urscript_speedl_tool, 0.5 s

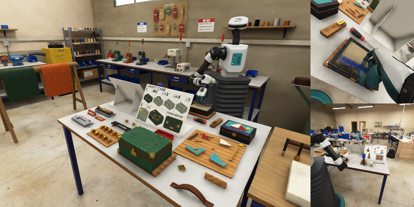R 415 564 1402, 9 100 -2, -63 4 -78, 8, tips 17 31 107, 19 62 109, 7 45 63, -10 43 56, -22 42 51. Base. Camera 1457, 0 37 93, 100 0 0

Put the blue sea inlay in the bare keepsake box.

speedl(in_tool([0.009, -0.007, 0.020, -0.11, 0.04, 0.14]), a=5)
rq_move(255)
set_thumb([0.003, 0.000, 0.000])
set_index([0.000, 0.000, 0.000])
set_middle([0.000, 0.000, 0.000])
set_ring([0.000, 0.000, 0.000])
set_little([0.000, 0.000, 0.000])
set_base([0.000, 0.000, 0.000])
